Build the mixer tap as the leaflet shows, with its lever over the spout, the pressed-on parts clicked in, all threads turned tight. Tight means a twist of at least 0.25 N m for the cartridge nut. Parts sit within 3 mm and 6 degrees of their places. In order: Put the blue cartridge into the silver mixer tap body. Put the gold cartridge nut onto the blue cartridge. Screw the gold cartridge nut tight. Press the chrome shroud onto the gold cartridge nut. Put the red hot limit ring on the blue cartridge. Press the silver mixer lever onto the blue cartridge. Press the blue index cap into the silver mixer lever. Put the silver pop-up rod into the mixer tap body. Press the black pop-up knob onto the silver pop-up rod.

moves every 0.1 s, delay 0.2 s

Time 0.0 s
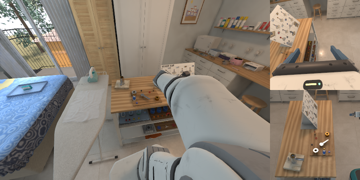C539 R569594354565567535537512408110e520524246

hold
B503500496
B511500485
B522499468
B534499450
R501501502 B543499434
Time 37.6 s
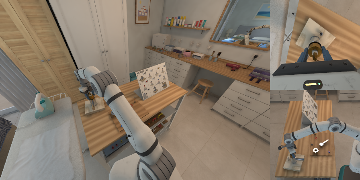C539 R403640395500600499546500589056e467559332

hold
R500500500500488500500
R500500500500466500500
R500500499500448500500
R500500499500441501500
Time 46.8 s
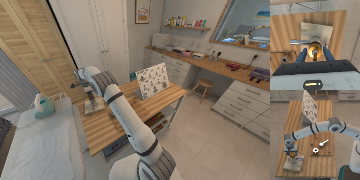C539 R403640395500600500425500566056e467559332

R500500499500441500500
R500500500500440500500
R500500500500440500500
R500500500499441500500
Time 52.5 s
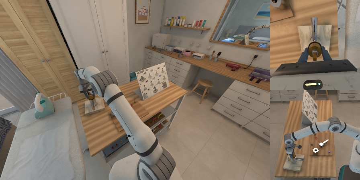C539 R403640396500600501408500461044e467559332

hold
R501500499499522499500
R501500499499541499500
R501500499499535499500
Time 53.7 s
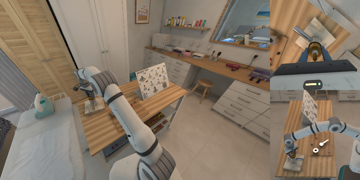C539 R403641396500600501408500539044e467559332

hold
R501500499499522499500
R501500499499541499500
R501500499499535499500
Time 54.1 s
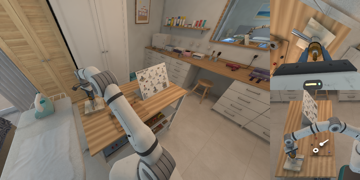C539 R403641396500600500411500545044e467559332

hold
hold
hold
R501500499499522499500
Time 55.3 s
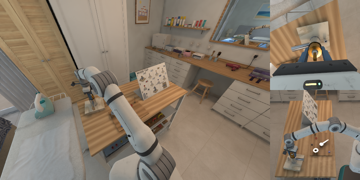C539 R403641395500600500470500595044e467559332

R500500499499515500500
hold
hold
R500500499499521500500
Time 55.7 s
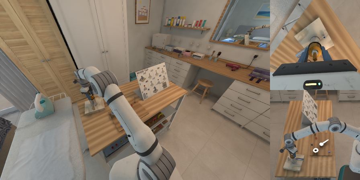C539 R403641395500600500509500600044e467559332

R500500499499539500500
R500500500499533500500
R500499500499514500500
hold
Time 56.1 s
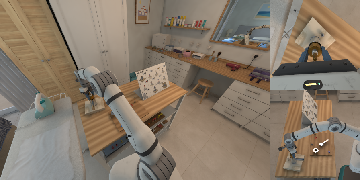C539 R403641395500600500540500591044e467559332

hold
R500499500499500500512
hold
hold
hold
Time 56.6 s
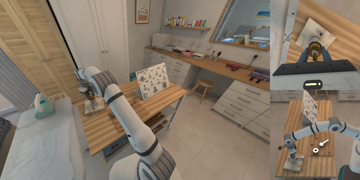C539 R403641395500600500545500589045e467559332

R501500499500496500500
R500500500500477500500
R500500500500456500500
R499500500500444500500
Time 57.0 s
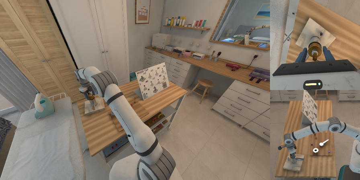C539 R403641395500600499544501590056e467559332

R500500500500441500500
R500500500500440500500
R500500500500440500500
R500500500500441501500
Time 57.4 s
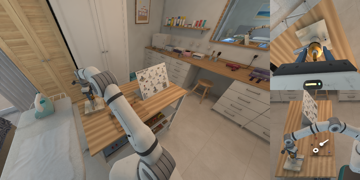C539 R403640395500600500477500597056e467559332

R500499499499441501500
R501499500499441500500
R500500500500440500500
R500500500500440500500
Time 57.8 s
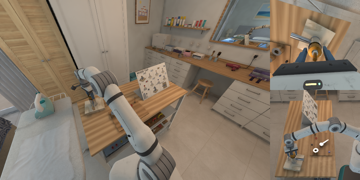C539 R403640395500600500409500541056e467559332

R500499499500440500500
R500500500500441500500
R500500500500441501500
R500500500500441500500
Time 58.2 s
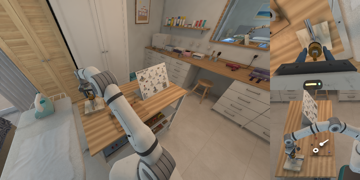C539 R403640395501600500408501460056e467559332

R500499500500440500500
R500500500500440500500
R500500500500440500500
R501500499500441500500
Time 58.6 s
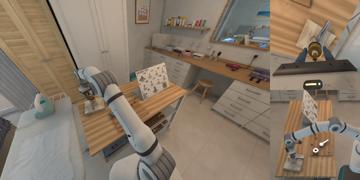C539 R403641395500600501457501410056e467559332

R500500499500441500500
R500500500500441501500
R500499500500440501500
R500499500500440500500
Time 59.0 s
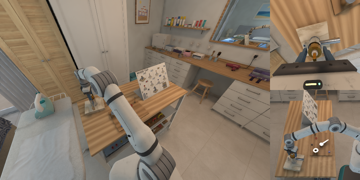C539 R403641395500600501537501407056e467559332

R500499500500440500500
R500500500500441500500
R501500500500441500500
R500500499500440500500
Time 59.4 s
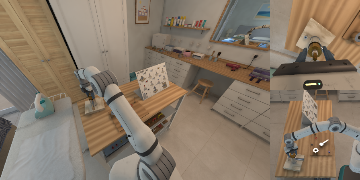C539 R403640395499600500593501464056e467559332

R500500499500444500500
R500500500500463500500
hold
hold
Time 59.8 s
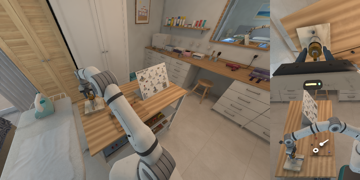C539 R403641395500600500590500543056e467559332

hold
R500500500499500500493
hold
R500500500500500500500
hold
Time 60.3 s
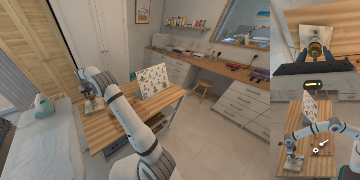C539 R403641395500600500584500555056e467559332

hold
hold
hold
R500499500500500500493
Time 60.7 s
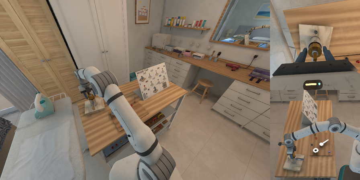C539 R403641395500600500584500555056e467559332

hold
R500499500500500500493
hold
hold
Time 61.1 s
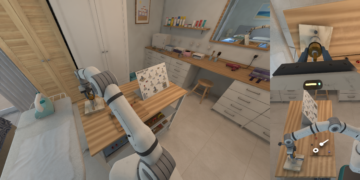C539 R403641395500600500584500555045e467559332

R500499500500511500504
R500499500500529500500
R500500500500544500500
R500500500500549500500
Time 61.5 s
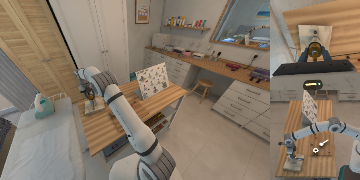C539 R403641395500600500589500546045e467559332

R500500500500550500500
R500500500500551500500
R500500500500540500500
R500499500500522500500
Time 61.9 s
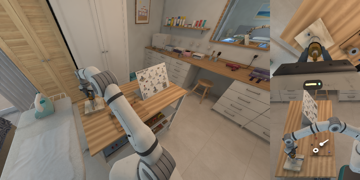C539 R403641395499600500598501481045e467559332

hold
hold
hold
hold
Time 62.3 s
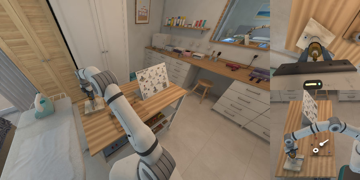C539 R403641395499600500589501454045e467559332

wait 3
R500498500500522500500
R500498500500541499500
R500498500500535499500
hold
hold
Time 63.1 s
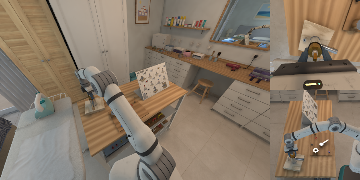C539 R403641395499600500568501427045e467559332

R500498500500500500500
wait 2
R500498500500522500500
R500498500500541500500
R500498500500535500500
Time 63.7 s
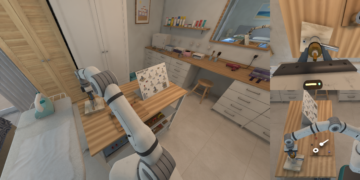C539 R403641395499600500557501418045e467559332

R500498500500516500500
hold
hold
R500499500500510500500
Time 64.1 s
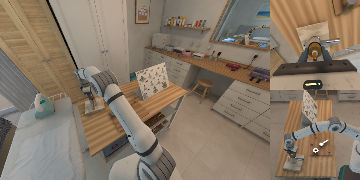C539 R403641395499600500530501404045e467559332

R500499500500518499500
R500499500500516499500
hold
hold
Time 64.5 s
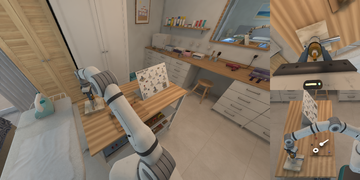C539 R403641395500600500516500401045e467559332

hold
R500499500500502500521
hold
hold
hold
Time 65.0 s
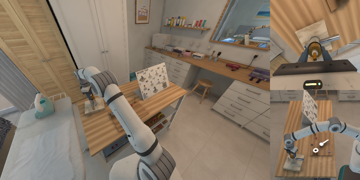C539 R403640395500600500513500401047e467559332

hold
hold
R501495499
R501486500
R502473499500502500500
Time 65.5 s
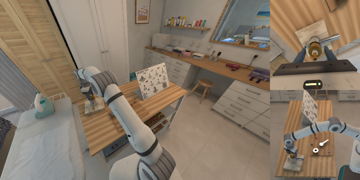C539 R403640395500600500512500401065e467559332

R504462499500505500500
R511464495500515498500
R522478492500529496500
R530493488499540494500
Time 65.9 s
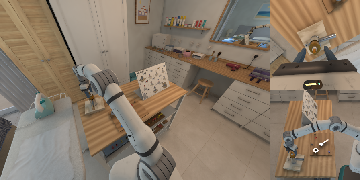C539 R404631395500600500509500400065e469556330

R533500487498543494500
R532502487498544495500
R531503487498544496500
R530502486497544497500
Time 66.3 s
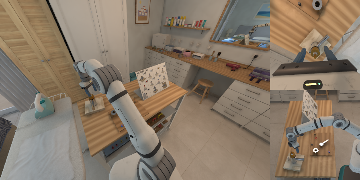C539 R416626391507600497455500411065e476548326

R530501486497544497500
R530501486498544498500
R530500487499544499500
R530500487499544500500
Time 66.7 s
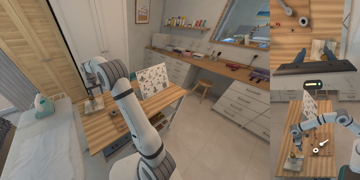C539 R426627386507599490416500446065e481543324

R529501488498544500500
R528504487496543500500
R528507487494543501500
R528511487492543503500
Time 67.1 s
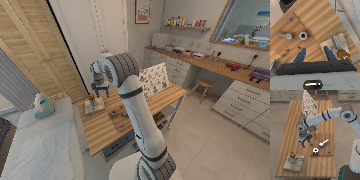C539 R440628380498599486401500512065e493535319

R526515487490542506500
R524518488489541509500
R523521489488540512500
R523523489489540515500
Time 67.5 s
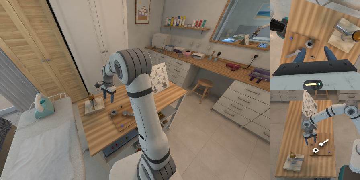C539 R449632376485597480420500560065e500531317

R522525491491539518500
R520526492493537519500
R518526494495534520500
R516522497498529517500
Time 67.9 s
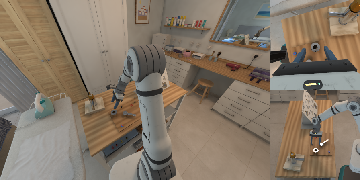C539 R458641371455587482464500593065e509529316

R512515498500521513500
R507508499500513508500
hold
hold
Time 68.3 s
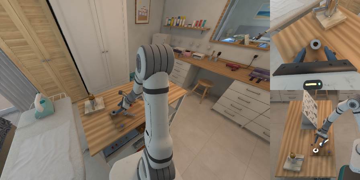C539 R465650370432573502503500600065e515529319

hold
R500500500
hold
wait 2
R492504501
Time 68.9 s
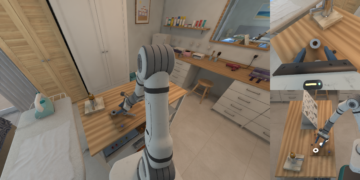C539 R465651370430571505508501600065e516530319

R483509502501500500500
R473516502
R470521502
R477525502
R488526501
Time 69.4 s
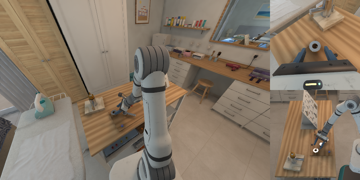C539 R460654370430571506508500600065e512532323

R496522500
R500517499
R500509500
hold
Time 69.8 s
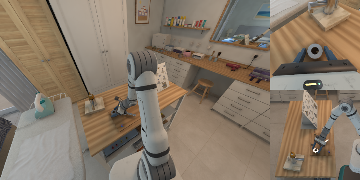C539 R453664371430571505508500600065e506538331

hold
hold
hold
R500500500500501500460
R500500500500500500460
